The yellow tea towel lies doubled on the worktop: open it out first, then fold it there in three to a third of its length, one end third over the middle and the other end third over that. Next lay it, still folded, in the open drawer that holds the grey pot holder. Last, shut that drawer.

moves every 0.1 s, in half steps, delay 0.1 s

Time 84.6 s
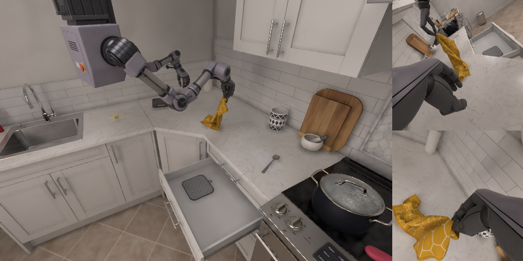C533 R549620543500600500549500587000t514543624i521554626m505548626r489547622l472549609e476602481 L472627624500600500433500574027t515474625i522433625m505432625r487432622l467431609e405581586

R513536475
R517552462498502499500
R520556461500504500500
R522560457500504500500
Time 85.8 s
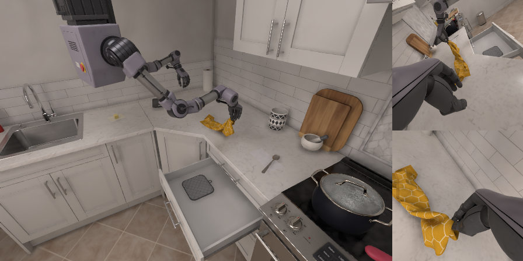C533 R560653521500600500552500585000t514543624i521554626m505548626r489547622l472549609e477604465 L472627624500600500433500574027t515474625i522433625m505432625r487432622l467431609e405581586

R516558468
R515558470
R514556471
R512550477
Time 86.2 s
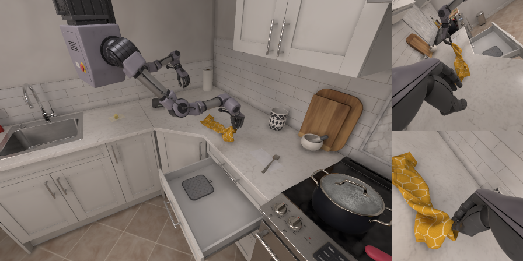C533 R564666514499600500552500585000t514543624i521554626m505548626r489547622l472549609e479602464 L472627624500600500433500574027t515474625i522433625m505432625r487432622l467431609e405581586

R509546482
R507544486
R506540488
R505534491
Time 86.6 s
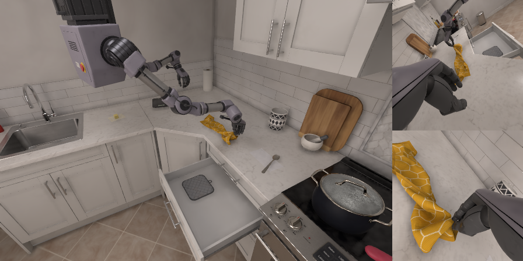C533 R565675511500600500552500585000t514543624i521554626m505548626r489547622l472549609e481600467 L472627624500600500433500574027t515474625i522433625m505432625r487432622l467431609e405581586

R504524493t503520492r500501500
R504512497t502510495i499493497m500500498r499507501l499506501
Rt501492500i501508500m500516502r498517502l497516501
Rt501479501i502516500m500518500r498519501l496520501
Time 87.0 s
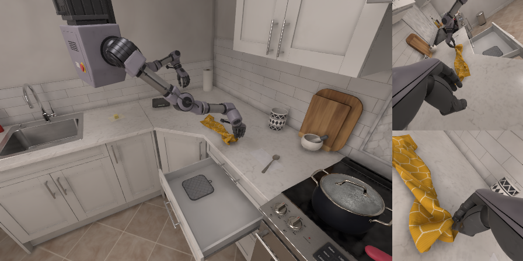C533 R566679509500600500552500585000t514543623i521556626m505553626r489555623l470556610e484597470 L472627624500600500433500574027t515474625i522433625m505432625r487432622l467431609e405581586

Rt501477501i502517500m500518500r498518500l496518499
Rt500486500m500511498r499510499l498508499
Ri500504499m500506499l499504499
Rr500501499
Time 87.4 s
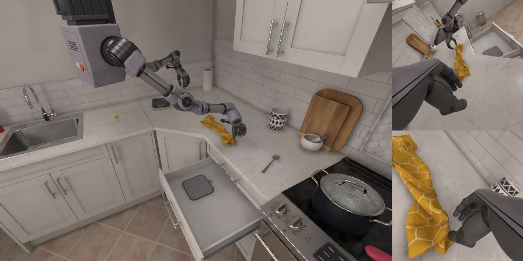C533 R566679509500600500552500585034t515522624i523572626m505571625r487571622l467572610e484597470 L472627624500600500433500574027t515474625i522433625m505432625r487432622l467431609e405581586

hold
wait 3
R501480498 L501490498498500499500
R499460497501500498500 L501476494497500496500
R498442499 L502466492498500495500
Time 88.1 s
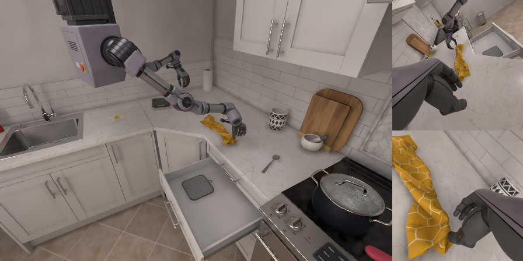C533 R566677509500600500552500585036t515522624i523572625m505572625r487572622l466573609e484598469 L472627624500600500433501574027t515474625i522433625m505432625r487432622l467431609e405581586

R494432508t500501500i500499500m500499500l500499500 L503464490499500493500
R489422526500492500500t500504500r500497500l501496500 L507458490499498493500
R479418541499484502500t500508499i500497500m500499500r500498500l500498500 L505458489499498493500
R473416553499480502500t500501500i500501500m500501500r500499500 L503460490496500494500
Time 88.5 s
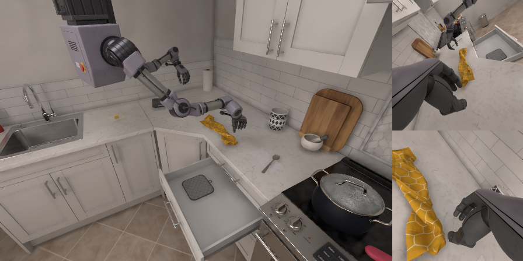C533 R564661513501600500549500587032t515524624i523571625m505571625r487570622l467571610e479602462 L473618622506600499432505573027t515474625i522433625m505432625r487432622l467431609e404584584

R468412562502480501500t500503499i500498500m500499500 L504460488496500494500
R466410570502480501500t500497500i500499500 L505456491497498492500
R466414570500480500500t500498500i500499500r500499500l500499500 L505458489497498492500
R464418576500480500500t500500501m500501500 L505460491498500495500
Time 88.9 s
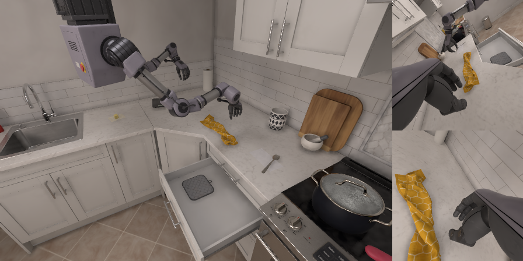C533 R559645524501600500538500592029t515527624i523570625m505570625r487570622l467571609e479602465 L474610620510599497432509573027t515474625i522433625m505432625r487432622l467431609e404584584

R460422583499478502500t500506500i500498500m500499500 L505458489498500495500
R459426589499478502500t500499500i500501500m500500501 L505458489499500493500
R456428595502478501500t500504499i500497500m500497500r500499500l500499500 L503458490497498492500
R456432596502480501500t500498500i500499500m500498500 L503460490497498492500
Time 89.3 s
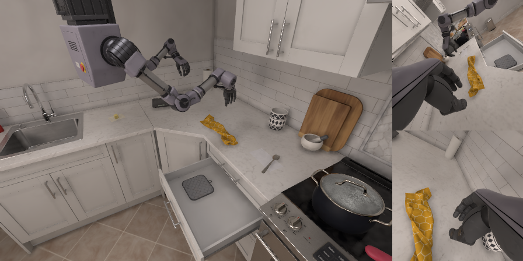C533 R551629541501600500524500597027t515528624i522569625m505570625r487569621l467570609e479600478 L475602618515599496432513572027t515474625i522433625m505432625r487432622l467431609e404584584

R456432596500480500500l500499500 L503462490497500492500
R456432599500480500500m500499500 L505466491498500495500
R456432596499480502500i500499500m500499500r500499500l500499500 L503476495499500497500
R456434595499480502500t500503500
